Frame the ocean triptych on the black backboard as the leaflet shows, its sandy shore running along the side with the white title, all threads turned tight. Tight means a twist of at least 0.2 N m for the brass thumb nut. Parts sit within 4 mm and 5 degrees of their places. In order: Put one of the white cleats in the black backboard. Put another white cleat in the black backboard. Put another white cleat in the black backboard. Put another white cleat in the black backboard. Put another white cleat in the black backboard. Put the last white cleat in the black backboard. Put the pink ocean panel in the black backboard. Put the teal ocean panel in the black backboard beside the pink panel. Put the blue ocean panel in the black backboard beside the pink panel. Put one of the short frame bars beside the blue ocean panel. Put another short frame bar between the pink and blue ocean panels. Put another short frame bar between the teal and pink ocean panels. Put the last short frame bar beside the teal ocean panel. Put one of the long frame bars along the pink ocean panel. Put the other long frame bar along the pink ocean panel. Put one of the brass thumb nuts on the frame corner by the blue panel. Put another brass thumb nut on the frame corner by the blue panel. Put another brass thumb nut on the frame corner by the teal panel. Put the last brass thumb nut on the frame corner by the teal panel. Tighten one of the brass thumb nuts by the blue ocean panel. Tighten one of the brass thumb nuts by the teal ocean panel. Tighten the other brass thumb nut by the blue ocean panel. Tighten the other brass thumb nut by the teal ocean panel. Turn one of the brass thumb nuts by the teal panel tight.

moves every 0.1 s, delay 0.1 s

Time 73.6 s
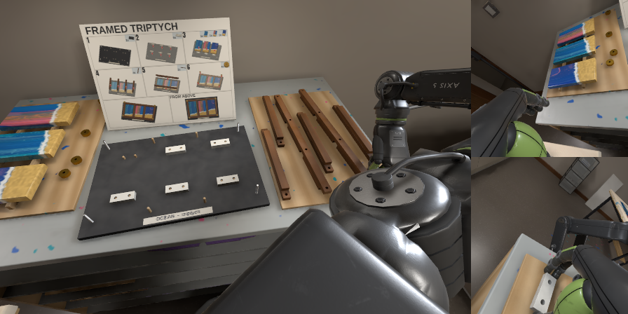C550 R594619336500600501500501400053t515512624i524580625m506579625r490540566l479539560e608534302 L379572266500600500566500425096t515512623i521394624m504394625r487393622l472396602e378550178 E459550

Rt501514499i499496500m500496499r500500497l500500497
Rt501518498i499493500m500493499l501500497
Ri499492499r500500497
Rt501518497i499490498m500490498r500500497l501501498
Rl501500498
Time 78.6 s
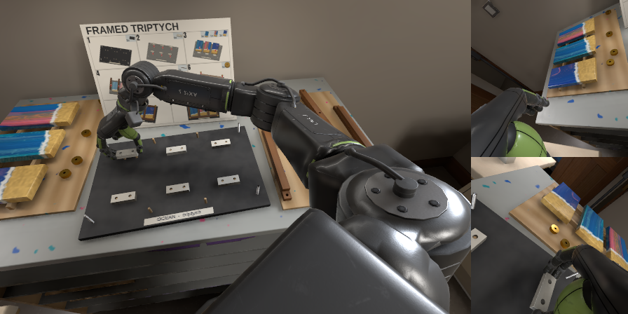C550 R425615354501600501402501479051t515514624i524580625m507580625r490542556l478542551e520574348 L379573266500600500566500425096t515512623i521394624m504394625r487393622l472396602e379550177 E459550

R501503500
R501504499
R501504499
R502504499
R502505500
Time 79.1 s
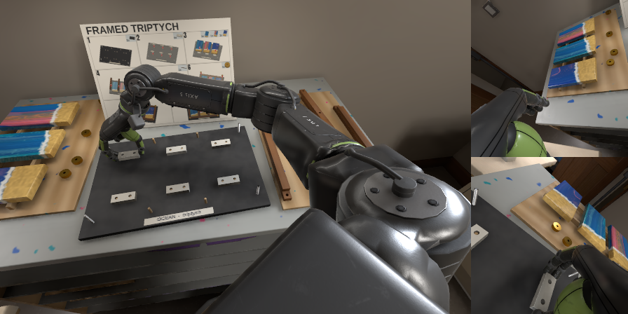C550 R425618354501600500402501479051t515514624i524580625m507580625r490542556l478542551e521575347 L379573266500600500566500425096t515512623i521394624m504394625r487393622l472396602e379550177 E459550

R501505500
R501503500
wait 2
Rt501511499i499495500m499495499r500501500
Rt500502500i500499500m500499500r500501500
Rt500498500i500502500m500502500r500499500
R501501500500500500500t500496500i500504500m500504500r500499500
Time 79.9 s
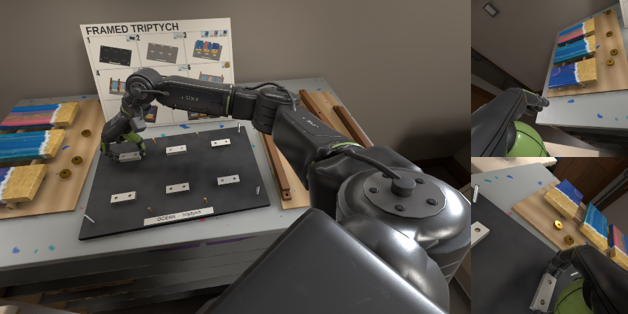C550 R425619354500600500402500479053t515512624i524580625m506580625r490543556l478542551e521576347 L379573266500600500566500425096t515512623i521394624m504394625r487393622l472396602e379550177 E459550

Rt500494500i500507500m500507500r500499501l500499501
Rt500494500i500507500m500508500r500498503
Rt499494500i500507500m500507501r500499506l500499504
Ri499505500m500505501
R501499499r500500503l501499506
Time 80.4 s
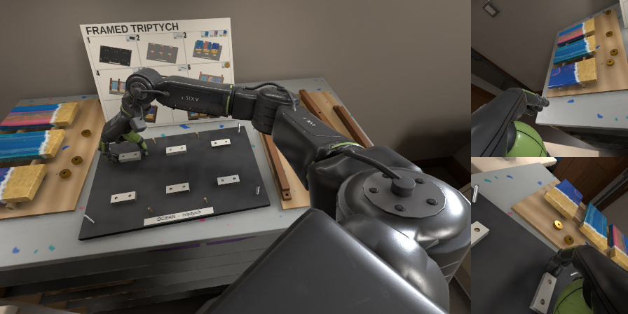C550 R425619354500600500402500479067t515505624i524588625m507587625r490540560l478540553e521576347 L379573266500600500566500425096t515512623i521394624m504394625r487393622l472396602e379550177 E459550

R501493499t500501500i500499500r500500502
R501490500t500502500i500497500m500503501r500500502l501499504
R501492500m500499500r500500502l500500502
Rm500497500r500500502
Rr500500502l500500501
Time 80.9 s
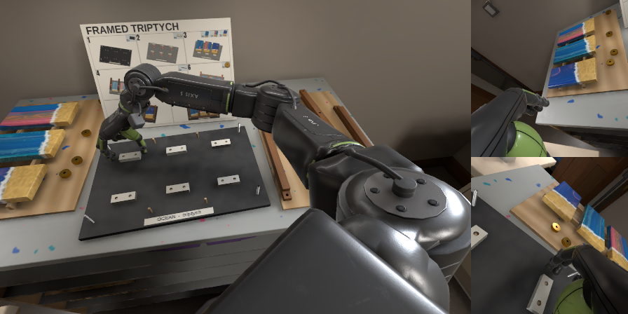C550 R425617354500600500402500479068t515506624i524587625m506590626r490540564l479539559e521575348 L379573266500600500566500425096t515512623i521394624m504394625r487393622l472396602e379550177 E459550

hold
hold
hold
R503499500
hold
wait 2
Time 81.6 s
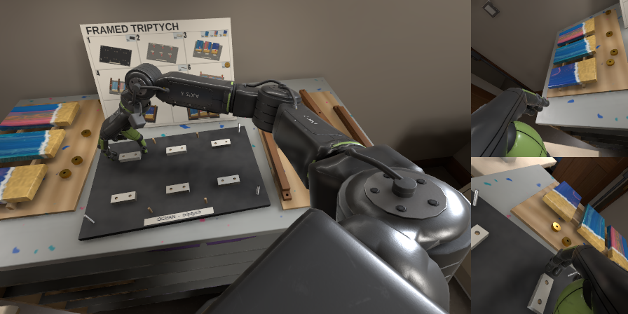C550 R426617354500600500402500479066t515506624i524587625m506587626r490540566l479539560e521575348 L379573266500600500566500425096t515512623i521394624m504394625r487393622l472396602e379550177 E459550

Re500494502
Re501487504
Re502481505
Re500477505
Re500477504
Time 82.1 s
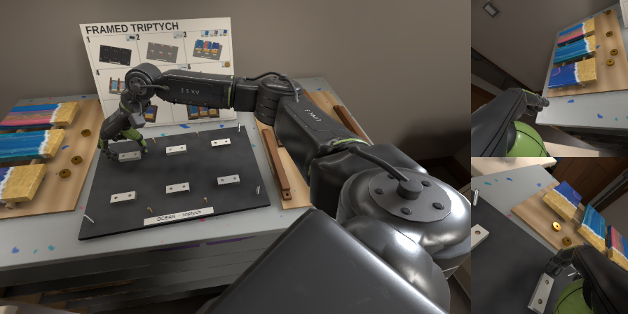C550 R426616354500600500402500479066t515506624i524587625m506587626r490540566l479539560e522570349 L379572266500600500566500425096t515512623i521394624m504394625r487393622l472396602e379550177 E459550

R502498501e500478503
Re500480502
Re498479501
Re496478500 Le501498500
R501499500e496481501
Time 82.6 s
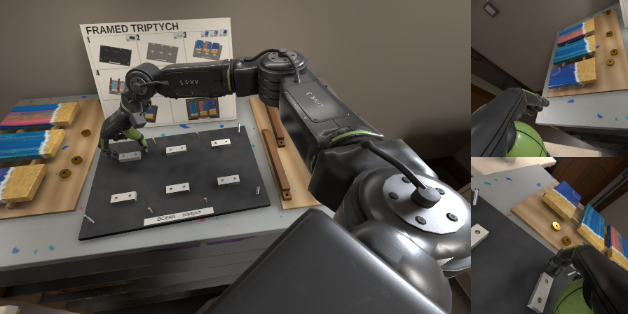C550 R426617354500600500402500479066t515506624i524587625m506587626r490540566l479539560e522558351 L379573266500600500566500425096t515512623i521394624m504394625r487393622l472396602e379550177 E459550

R502500500e497491500 Le499505503
hold
hold
hold
hold
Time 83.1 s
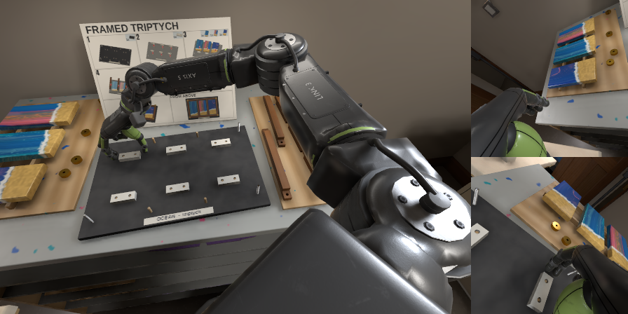C550 R426616354500600500402500479066t515506624i524587625m506587626r490540566l479539560e521552351 L379572266500600500566500425096t515512623i521394624m504394625r487393622l472396602e379550177 E459550

R502485499
R502469500
R501458500
R501457499
R501458499
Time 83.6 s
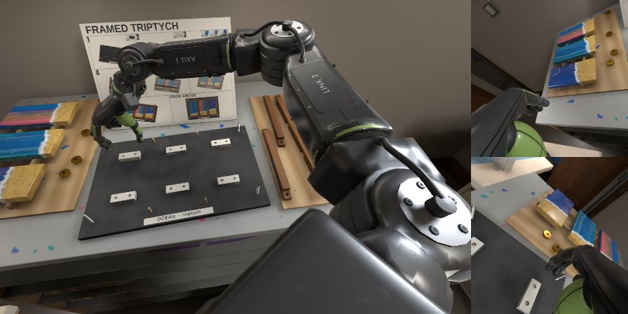C550 R426603354500600500402500479066t515506624i524587625m506587626r490540566l479539560e522547351 L379572266500600500566500425096t515512623i521394624m504394625r487393622l472396602e379550177 E459550

R501466499
R501480500
hold
R501499500
hold
hold
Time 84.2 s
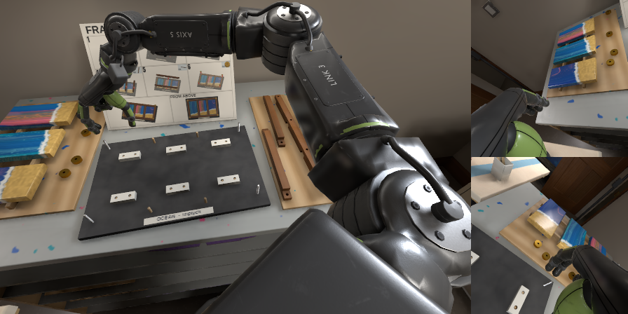C550 R426592354500600500402500479066t515506624i524587625m506587626r490540566l479539560e522541350 L379572266500600500566500425096t515512623i521394624m504394625r487393622l472396602e379550177 E459550

hold
R502499500501499500500
R503499500503497500500
R504499501504495500500
R505499501505493501500
R506499502506491501500
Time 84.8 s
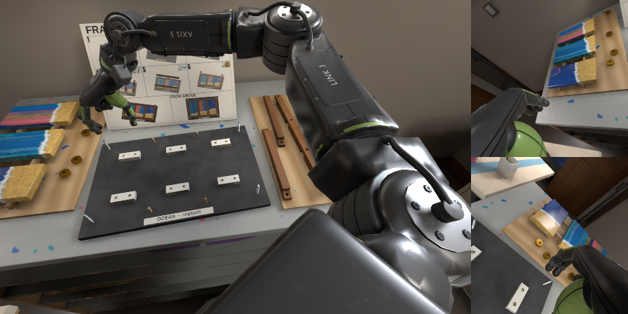C550 R427592355500600504404501474066t515506624i524587625m506587626r490540566l479539560e523541350 L379572266500600500566500425096t515512623i521394624m504394625r487393622l472396602e379550177 E459550

R507499502508490501500
R507499502509488501500
R507498503510486501500
R508499504511485501500
R509498504512483502500
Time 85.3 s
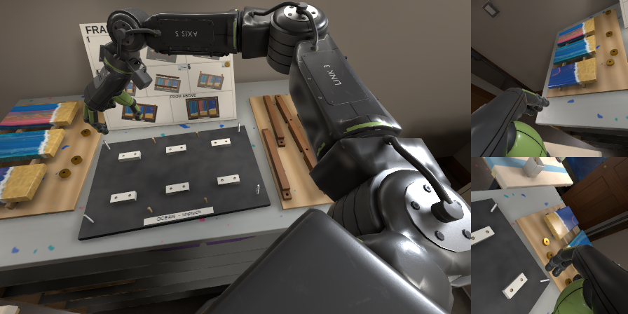C550 R429591357495598520412506453066t515506624i524587625m506587626r490540566l479539560e525541350 L379572266500600500566500425096t515512623i521394624m504394625r487393622l472396602e379550177 E459550

R509497504513481502500
R508497505514480502500
R509497506516479501500
R509496505517477501500
R508494505517475502500
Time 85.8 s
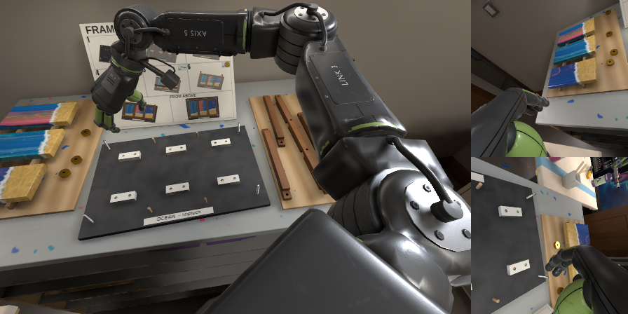C550 R433590361481589542434520427066t515506624i524587625m506587626r490540566l479539560e529542351 L379572266500600500566500425096t515512623i521394624m504394625r487393622l472396602e379550177 E459550

R508494506518474502500
R508494505519474501500
R508493505519473501500
R508491505520471502500
R508491503521470501500
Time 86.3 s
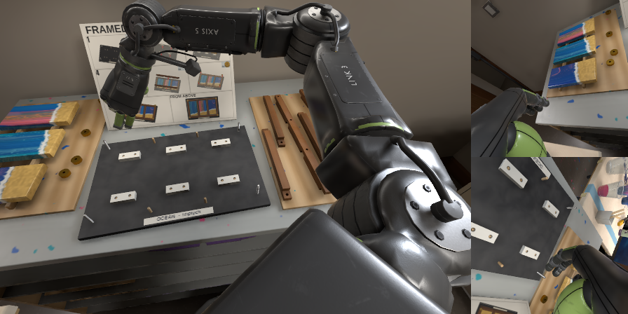C550 R436586364454570554474547416066t515506624i524587625m506587626r490540566l479539560e534542352 L379572266500600500566500425096t515512623i521394624m504394625r487393622l472396602e379550177 E459550

R507491503522470501500
R507490502522469501500
R507489501522468500500e509506501
R507489499523468499500
R508490498523468499500
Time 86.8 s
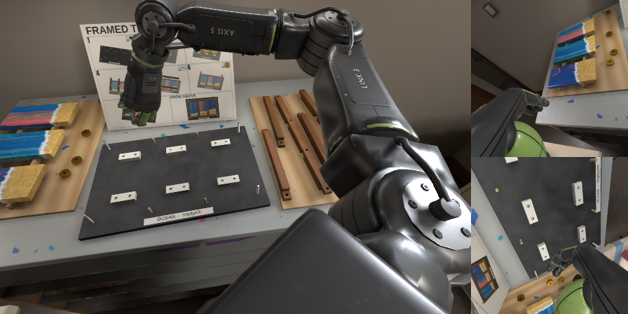C550 R438581365423549542518579441066t515506624i524587625m506587626r490540566l479539560e540544352 L379573266500600500566500425096t515512623i521394624m504394625r487393622l472396602e379551177 E459550

R509490497523467499500
R509489496523468498500
R509490495523468497500e510502499
R510491494523467497500e510504499
R512493493523467496500e510505499
